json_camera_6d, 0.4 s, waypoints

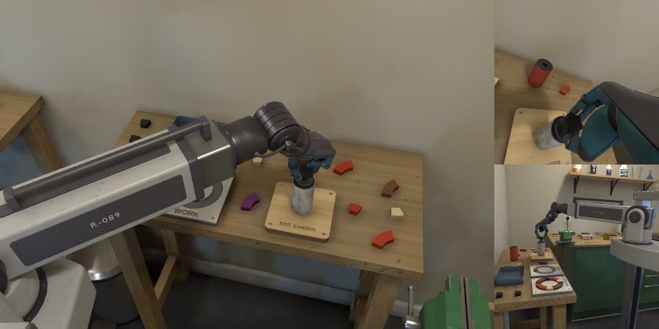R 128 13 1007, 2 70 71, 74 -49 46, 28, tips 14 25 122, 24 69 123, 5 68 122, -8 28 65, -17 31 57. Base. Camera 883, -2 -70 -71
{"arm": {"position": [0.128, 0.013, 1.007], "rotation": [-0.671, -0.515, 0.533, 0.741, -0.490, 0.460], "gripper": 0.028, "thumb": [0.014, 0.025, 0.122], "index": [0.024, 0.069, 0.123], "middle": [0.005, 0.068, 0.122], "ring": [-0.008, 0.028, 0.065], "little": [-0.017, 0.031, 0.057]}, "base": [0.000, 0.000, 0.000]}

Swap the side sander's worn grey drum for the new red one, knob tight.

{"arm": {"position": [0.129, 0.010, 1.006], "rotation": [-0.971, -0.158, 0.179, 0.238, -0.698, 0.675], "gripper": 0.013, "thumb": [0.019, 0.052, 0.112], "index": [0.022, 0.054, 0.120], "middle": [0.005, 0.058, 0.119], "ring": [-0.008, 0.029, 0.062], "little": [-0.016, 0.031, 0.057]}, "base": [0.000, 0.000, 0.000]}
